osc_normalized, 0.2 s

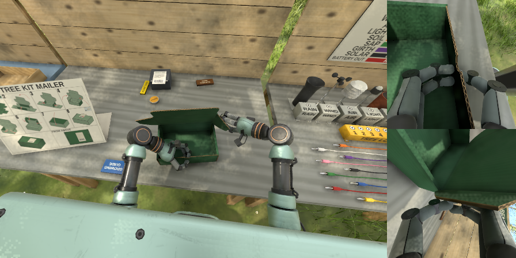R 520 -56 139, 45 80 -40, 0 44 90, 0, tips 0 -6 127, 12 1 126, -12 3 130. L 375 59 38, 0 -74 -67, -100 0 0, 0, tips 0 13 129, 12 -3 127, -12 -2 126. Base. Head 7 56. Camera 122 9 660, 55 7 -83, 12 -99 0

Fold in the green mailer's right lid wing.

[0.077, 0.035, -0.006, 0.022, -0.021, -0.040, 1.00, 0.000, 0.000, 0.000, 0.000, 0.006, -0.003, 0.000, 0.000, 0.000, 0.000, 0.000, 0.000, 0.000, 0.000, 0.000, 1.00, 0.000, 0.000, 0.000, 0.000, 0.000, 0.000, 0.000, 0.000, 0.000, 0.000, 0.000, 0.000, 0.000, 0.000]
